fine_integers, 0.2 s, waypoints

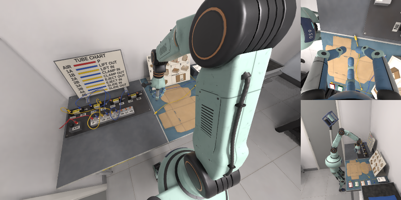R 407 5 199, -20 9 -98, 90 -37 -21, 28, tips 0 -22 147, 19 11 146, -19 11 146. Base. Head -20 53. Camera 38 185 709, 56 -21 -80, -34 -94 0
40680,539,19934,-24545,-16449,1724,2761,0,-2167,14690,1887,1118,14644,-1876,1114,14649,0,0,0,-3503,9262

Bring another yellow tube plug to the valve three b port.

40801,-1671,15810,-24579,-13505,2498,2765,0,-2205,14690,1875,1120,14648,-1860,1108,14648,3,-4,0,-3497,9262
